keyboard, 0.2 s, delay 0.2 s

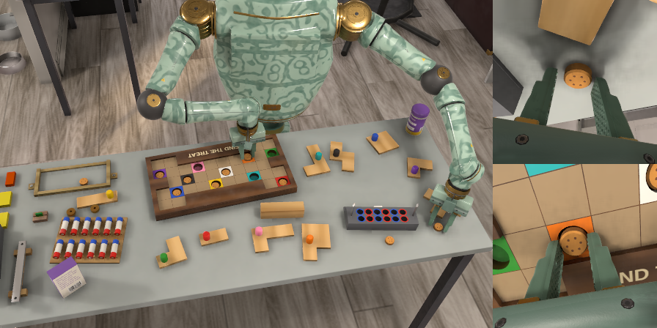R 11 1291 1147, 0 100 0, -97 0 -25, 26. L 605 1309 875, -18 94 -29, 86 0 -51, 36. Base. Camera 2195, 0 76 65, 100 -1 0

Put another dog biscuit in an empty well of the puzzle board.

R> x1
